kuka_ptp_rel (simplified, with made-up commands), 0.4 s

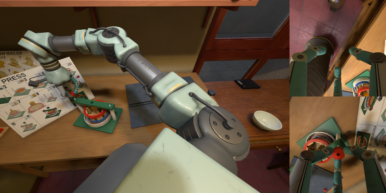R joints 102 14 -104 59 -107 105 -137, 624 -110 193, 0 0 -100, 84 -55 0, 25, tips 0 -20 146, 20 12 146, -16 10 146. L joints 98 54 -84 106 -126 124 20, 473 296 218, 0 0 -100, 98 18 0, 60, tips 0 38 147, 33 -19 147, -33 -19 146. Torso joints 366. Base. Head -49 46. Camera 80 -59 582, 45 -53 -72, -76 -65 0

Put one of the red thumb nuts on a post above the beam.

R: PTP_REL {A1 -0.46, A2 -0.30, A3 -0.21, A4 -0.40, A5 0.05, A6 -0.18, A7 -0.46}
R: GRIP(10.8)
L: PTP_REL {A1 -0.02, A2 0.09, A3 0.02, A4 0.03, A5 0.02, A6 -0.03, A7 -0.04}
L: GRIP(60.3)
